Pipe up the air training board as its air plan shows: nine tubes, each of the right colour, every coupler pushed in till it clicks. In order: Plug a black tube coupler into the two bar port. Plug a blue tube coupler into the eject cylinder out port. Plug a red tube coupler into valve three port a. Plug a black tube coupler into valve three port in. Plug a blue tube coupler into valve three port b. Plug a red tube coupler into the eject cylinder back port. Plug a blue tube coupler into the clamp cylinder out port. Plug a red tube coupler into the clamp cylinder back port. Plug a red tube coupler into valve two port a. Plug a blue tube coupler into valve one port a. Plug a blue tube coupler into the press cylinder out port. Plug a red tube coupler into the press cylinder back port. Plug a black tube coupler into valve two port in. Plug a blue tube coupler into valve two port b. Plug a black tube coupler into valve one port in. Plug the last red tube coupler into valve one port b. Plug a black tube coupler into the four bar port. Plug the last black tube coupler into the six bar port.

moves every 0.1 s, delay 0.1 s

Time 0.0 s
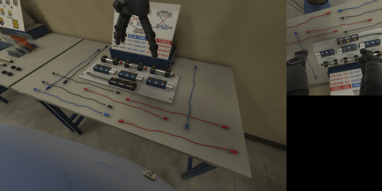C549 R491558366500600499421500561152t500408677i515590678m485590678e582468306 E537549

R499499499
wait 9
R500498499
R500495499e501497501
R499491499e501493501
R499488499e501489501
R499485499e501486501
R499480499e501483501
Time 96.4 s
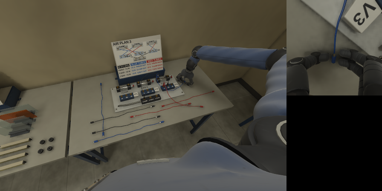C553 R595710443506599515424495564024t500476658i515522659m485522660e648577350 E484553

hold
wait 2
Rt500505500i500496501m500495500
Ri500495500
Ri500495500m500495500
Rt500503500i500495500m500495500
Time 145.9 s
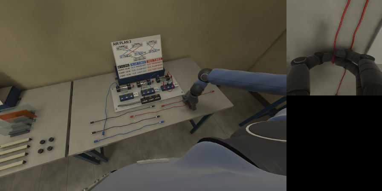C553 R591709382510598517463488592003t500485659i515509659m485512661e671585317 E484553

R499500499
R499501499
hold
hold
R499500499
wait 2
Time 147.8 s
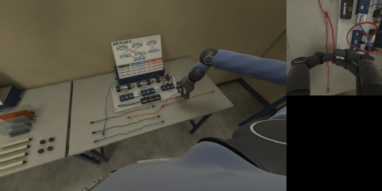C553 R567677391489597524476474594003t500485659i515509659m485512661e671579320 E484553

R444484519503507527500
R443488519502508530500e506499489
R442491519502508531500
R442493520501507532500
R442497520500506532500
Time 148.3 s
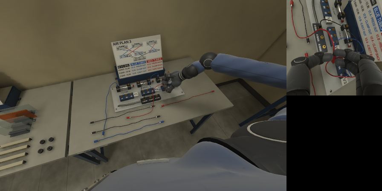C553 R535670402448580531506467594003t500485659i515509659m485512661e671581319 E484553

R443499520499505531500
R443501520498504531500
R442502520498503529500
R442504520497502526500
R441506519497502524500e461557509
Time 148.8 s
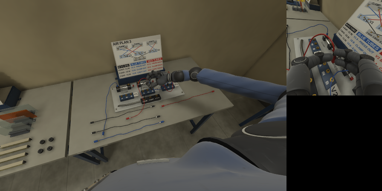C553 R502669413416544532527482595003t500485659i515509660m485512661e662603321 E484553

R442507519497501520500e457553511
R443509518498500517500e453550512
R450512517499501512500
R457516514499501507500
R468519510
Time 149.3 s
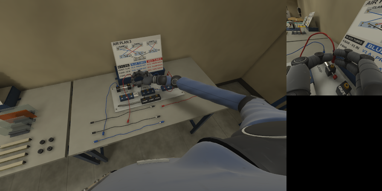C553 R473674424407519531531497595003t500485659i515509660m485512661e639630327 E484553

R479522506500501501500
R489521503
R495517500
R499509499
hold
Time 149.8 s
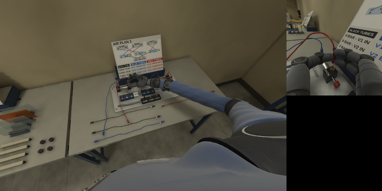C553 R465684427407517531531498595003t500485659i515509660m485512661e627640329 E484553

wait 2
R499500499
R499502499
R498504499
R498504499e498500502
R499504499
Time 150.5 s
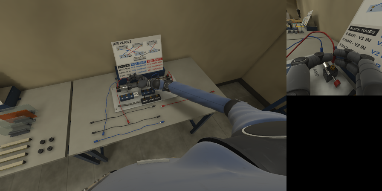C553 R465686427407517531531497595003t500485659i515509660m485512661e626641329 E484553

R500504499
R499504499
R499503499
R499503499
R500504499
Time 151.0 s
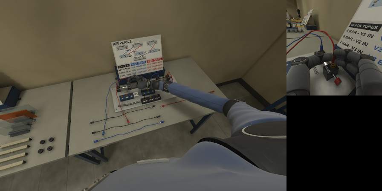C553 R465689427407517531531498595003t500485659i515509660m485512661e625641329 E484553

R500504498
R500505498
R500506498
R500507498
R500508498
